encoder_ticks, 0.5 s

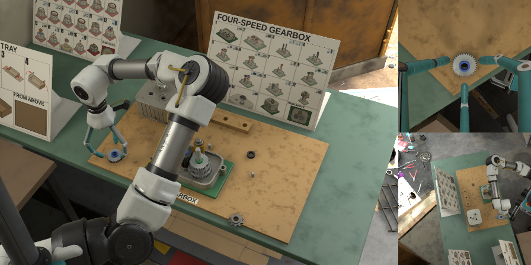R joints -24 137 37 109 -61 68 65, 537 -192 45, 0 0 -100, -93 36 0, 60, tips 0 -37 199, 31 18 199, -32 18 199. Torso joints 145. Base. Camera -398 -289 1157, 63 -13 -77, -27 -96 -7
1780,3612,2473,3290,1359,2823,2789,60,0,-37,199,31,18,199,-32,18,199,145,0,0,2048

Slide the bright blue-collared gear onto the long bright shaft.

1758,3618,2461,3296,1341,2791,2798,61,0,-37,199,31,18,199,-32,18,199,145,0,0,2048
